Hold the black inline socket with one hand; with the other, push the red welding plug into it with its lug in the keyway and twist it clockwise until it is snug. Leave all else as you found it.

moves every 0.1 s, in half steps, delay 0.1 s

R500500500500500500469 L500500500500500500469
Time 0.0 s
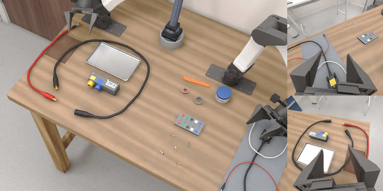C559 R440818515487563423401490508075 L595833415429552452458524588075

R487498495503498504500 L490500501495512493500
R469494486505492512500 L477500501489530483500
R452492474509484516500 L459496496478552470500
R445492463512474520500 L443494487465572456500
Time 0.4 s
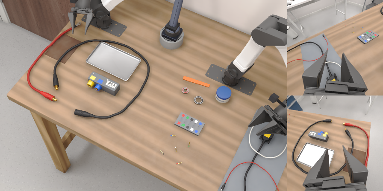C559 R439818513490564424401490504044 L593832415427553456467529590044

R444488456513466523500 L433496482456584451500
R448492454511462522500 L426502481451588451500
R455496453512460520500 L426508478448588454500
R460500456511462517500 L424514473445588454500
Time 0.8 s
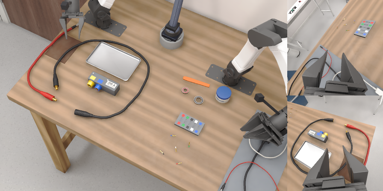C559 R432818507501568427402488487044 L582830411426561473513553584044

R463502455510462515500 L421518469441588457500
R463506455510462515500 L416522466438588460500
R465508456511462513500 L410526465436588463500
R470512459512462511500 L402526463436588468500
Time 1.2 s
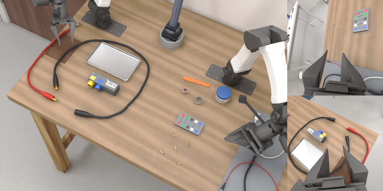C559 R427819500512572432405488470044 L567830407429569486553566553044

R473514461511464508500 L396528462435586469500
R475518462512464507500 L389528461433586473500
R477520463513464505500 L380528465431586476500
R475524462512464507500 L374526468429588480500
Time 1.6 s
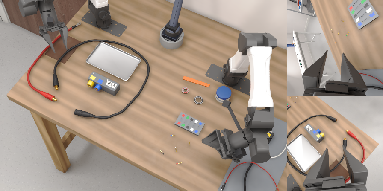C559 R423821493521575437411488456044 L550832403433574495574568505044

R477526463512464507500 L367526473430588483500
R478528465511464506500 L357524479428586486500
R478530465512464504500 L347524488429584489500
R479532464512466504500 L341526500431582492500
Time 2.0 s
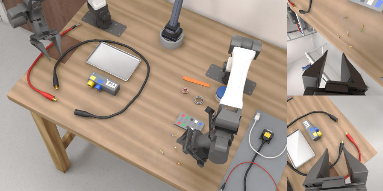C559 R418824487529578444419489443044 L528834403436577500568557455044

R481534463512466504500 L337524507432580495500
R484536462512466504500 L336522514435576499500
R486538463512466502500 L338520522437572503500
R486540463512466502500 L342520528440568506500
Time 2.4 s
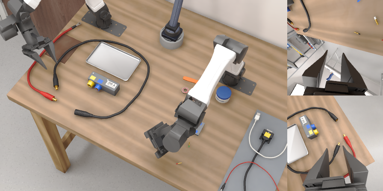C559 R415828480535580452428490431044 L504836408437577504543539419044

R488542464512468502500 L342520540442564510500
R491542466512468502500 L345520548444562511500
R494544465512470502500 L346520558446558512500
R495548463512470504500 L348516568448556513500
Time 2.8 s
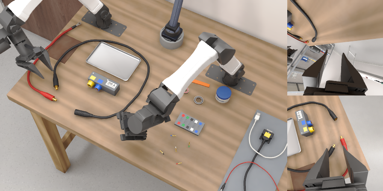C559 R412833473540582460438492422044 L482838418435576506513520403044

R498550462510472503500 L350514576451554515500
R500554462510474503500 L355512583455550516500
R500552462507478504500 L367514583462544516500
R498550462503482506500 L387518575470536513500
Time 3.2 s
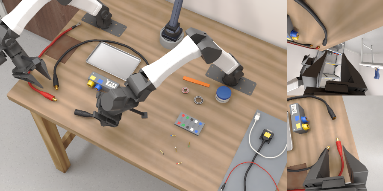C559 R411839467543584466447493415044 L461840433432573510486501401044

R503546470 L410522561478526511500
R508544481506494501500 L434526542485516508500
R509538491 L458524523489508503500
R506530497507500499500 L475520505
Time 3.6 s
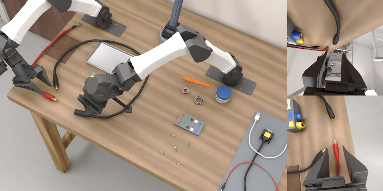C559 R412843463544584469451493413044 L451842443431572513474494404044

R505524498505500498500 L483512493495500502500
hold
hold
R491520491494504506500 L481522492499496497500
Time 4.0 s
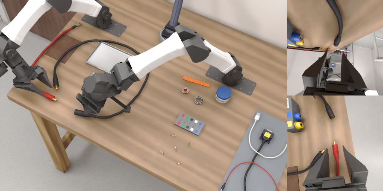C559 R412844463543584468451493413044 L451843444432572513474493404044

R480524482484508512500 L476540494501492494500
R483550486485508510500 L462558491502490496500
R488566493488508505500 L459576492502490496500
R495558497492506502500 L470588497
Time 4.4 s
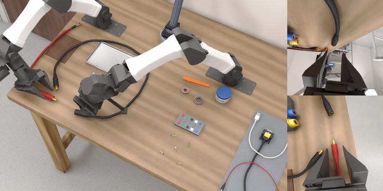C559 R411851463541585466449490414044 L447847442432572511477493403044

R500548500496504500500 L478588502500496496500
R503538504497504496500 L488570505500498496500
R504530505500504496500 L494554506
L500540504
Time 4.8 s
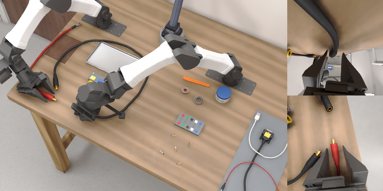C559 R411855463542583463448488415044 L445856442433574511477495403044

R503528506505502498500 L503536504502498496500
hold
hold
L503534504500500496500
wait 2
R503528506506500501460 L503534504500500496460
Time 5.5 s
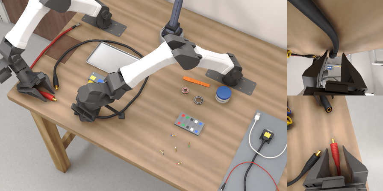C559 R412855463542582462447489416044 L445856442433573511478495403044

R503528506506500501460 L503534504500500496460
R501526503505500503467 L503534504500500496463
hold
R498518499503498504500 L504528505
R499484490493498505500 L511498508506500494500
R502446480480494507500 L521464516514500491500
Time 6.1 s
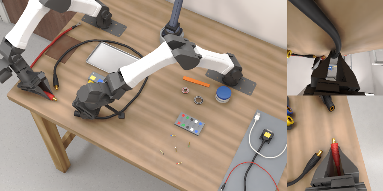C559 R412855464543582463447490416020 L445856443433573512478495403021

R503414470461490518500 L537438529525498486500
R508386459437486528500 L551416544543498480500
R521362452413480539500 L561406556560496478500
R532356449395474548500 L566402558576494477500
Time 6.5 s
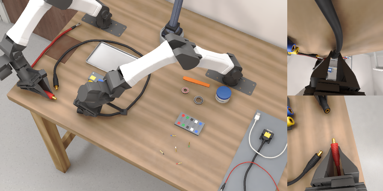C559 R413847462539579453451474417020 L449851446439577520478508403021

R545368454389470549500 L566406551584492479500
R553384461388470551500 L563410548586490480500
R556394464389470549500 L556420548585492485500
R557396470389472549500 L550436550585492485500
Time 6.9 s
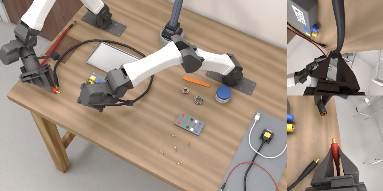C559 R421835460532560427466435431020 L455837449440569540483538409021

R560392473387472553500 L550460554587494481500
R563390480385470554500 L551472553588494480500
R572406489391470550500 L546460545584494484500
R577426496398470545500 L541448538579496488500
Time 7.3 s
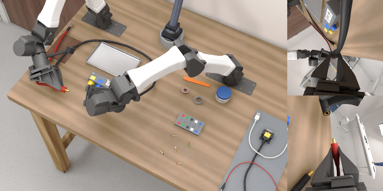C559 R430830459532533411484409461020 L461832453442556559488566426021

R576448502417474537500 L533452531569496490500
R572470505436478527500 L525464525559496491500
R558492502457486516500 L517496523550496488500
R546502500476492507500 L512526520541498483500
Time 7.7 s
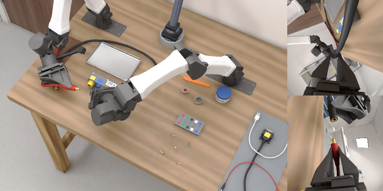C559 R440828460538511408496401487020 L465828455442542569492582443021

R529506497489496503500 L505532512
R515508497497498501500 L501528507521500491500
R506506497500500500500
hold
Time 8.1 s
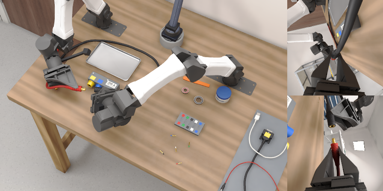C559 R443829460540508409497401490020 L465833456444540572496586449021

L503496504
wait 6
R510506499500498500500 L486494504512496499500
R515506497500496500500 L475494505511494501500
R521506495 L469496506512494502500
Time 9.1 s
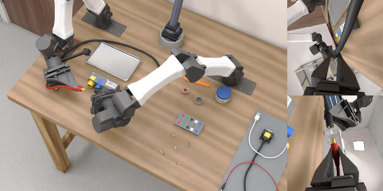C559 R443829460540508409497401490020 L465832456443540572497586450021

R523506494500494500500 L470498509
L480500512
R514506496 L487502516513500498500
hold
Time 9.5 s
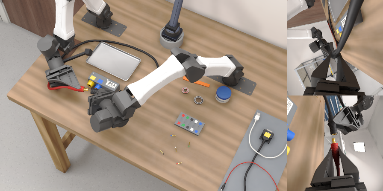C559 R446829460542508410497401490020 L461832455440539570496586449021

L498506517
L499506515512502495500
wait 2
R509506496500498500500 L499510518
R511506497 L498512520512504495500
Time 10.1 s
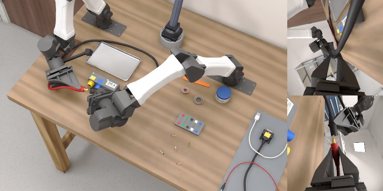C559 R446829460542508410497401490020 L461832456440538570497587451021

R514506496 L498514521
hold
R509504496500498500500 L498512520512504495500
hold
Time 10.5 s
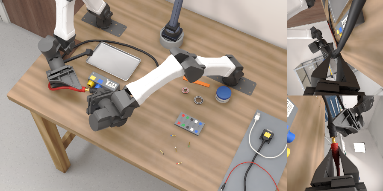C559 R447830459543508410497401489020 L461833457441539571497587450021

hold
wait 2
R508504498
R511504497500498500500
R511504497500496500500
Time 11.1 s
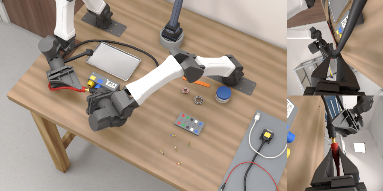C559 R447830459543508410497401489020 L461833457441539571497587451021

R513504498
R516496500496492503500 L499502515
R521486502495488504500 L497502514509502500500
R528482506494482506500 L493508508506502501500
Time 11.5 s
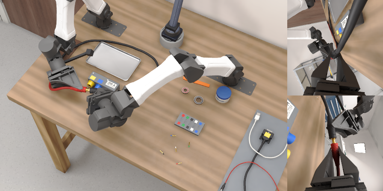C559 R448830459544508411497401489020 L461833457441539571497587451021

R535480512493480505500 L490512501502500501500
R535478510 L491514500
R536474508491486504500 L492512502
R538474502491488504500 L491508513505504503500
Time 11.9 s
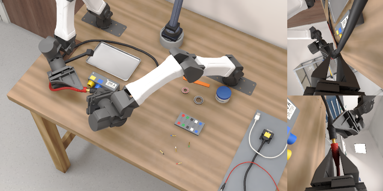C559 R448830459545509411497401489020 L460833457441539571497587450021

R539476499491490504500 L489504524507506504500
R539484503494490503500 L489492521508506507500
R536490508497490501500 L489482517508506511500
R537488511 L488488514
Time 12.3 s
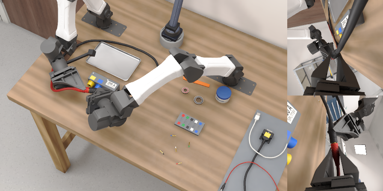C559 R451830459546509412498401489020 L460833457441539571497587450021

R537482511495488502500 L488496514505504507500
L489498512
L489500512
hold
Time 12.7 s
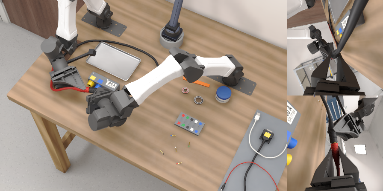C559 R451829459546509411498401489020 L460833457441538571497587451021

hold
R534506514517486493500 L487498507488504509500
R535528519542486486500 L485498503473504513500
R538538527565486481500 L480498496456506517500
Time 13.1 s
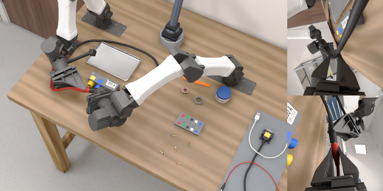C559 R451830460545512412497401485020 L460834458442539571497586450021

R541538534579486477500 L474494488444504524500
R545526535579488477500 L471484487437504528500
R548512537575486479500 L468474483434504530500
R547504535570488479500 L465468477433502532500
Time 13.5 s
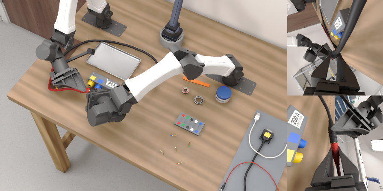C559 R450834460545535418491410457020 L461837458443550565493576435021

R545502534570488481500 L462468473435502533500
R545514535572490480500 L463472471435502531500
R544524537576490477500 L463474471438502530500
R542526536576492477500 L462476470438500530500
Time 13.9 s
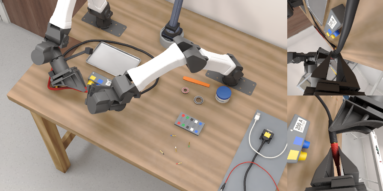C559 R450833460545554429487425435020 L460836458442560555487560421021

R541528534575492475500 L465478468436498529500
R538528534577494476500 L467482469437498528500
R536524535577496476500 L467480469437498528500
R532518533577498476500 L465476468436498529500
